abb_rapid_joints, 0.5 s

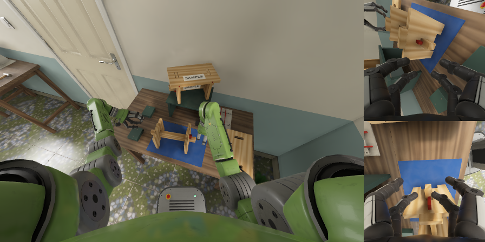R joints -12 -36 87 55 131 130 -17, 442 -132 162, 4 -3 -100, -94 33 -5, 86, tips 18 -51 147, 18 51 146, -18 23 147, -18 -23 146. L joints 29 35 7 50 115 -157 -31, 543 267 157, -5 -78 -63, -15 62 -77, 56, tips 18 36 136, 18 -36 136, -18 -23 146, -18 23 146. Torso joints 775. Base. Camera 104 0 829, 55 -1 -83, -1 -100 0
T_ROB_R: MoveAbsJ [-11.7,-36.5,87.0,54.9,130.9,130.0,-16.6], vmax, fine, tool0;
T_ROB_R: g_MoveTo 86.0;
T_ROB_R: Set_thumb [18.1,-50.8,146.9];
T_ROB_R: Set_index [18.4,51.2,146.5];
T_ROB_R: Set_middle [-18.4,23.0,146.7];
T_ROB_R: Set_ring [-18.4,-22.6,146.3];
T_ROB_L: MoveAbsJ [29.2,35.2,6.6,50.1,115.1,-157.3,-31.3], vmax, fine, tool0;
T_ROB_L: g_MoveTo 55.7;
T_ROB_L: Set_thumb [18.0,35.8,135.6];
T_ROB_L: Set_index [18.4,-35.8,136.0];
T_ROB_L: Set_middle [-18.4,-22.7,146.3];
T_ROB_L: Set_ring [-18.4,22.6,146.4];
Set_torso [775.1];
Set_base [0.0,0.0,0.0];

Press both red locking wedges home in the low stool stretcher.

T_ROB_R: MoveAbsJ [-11.1,-31.6,81.3,56.7,133.7,133.3,-25.5], vmax, fine, tool0;
T_ROB_R: g_MoveTo 86.4;
T_ROB_R: Set_thumb [18.1,-51.0,146.9];
T_ROB_R: Set_index [18.4,51.3,146.4];
T_ROB_R: Set_middle [-18.4,23.1,146.6];
T_ROB_L: MoveAbsJ [21.5,31.2,11.7,55.0,108.1,-165.5,-54.8], vmax, fine, tool0;
T_ROB_L: g_MoveTo 55.9;
T_ROB_L: Set_thumb [18.5,35.3,135.7];
T_ROB_L: Set_index [18.4,-36.3,136.4];
T_ROB_L: Set_middle [-18.4,-22.4,146.2];
T_ROB_L: Set_ring [-18.4,22.0,146.0];
Set_torso [784.2];
Set_base [0.0,-0.1,0.0];
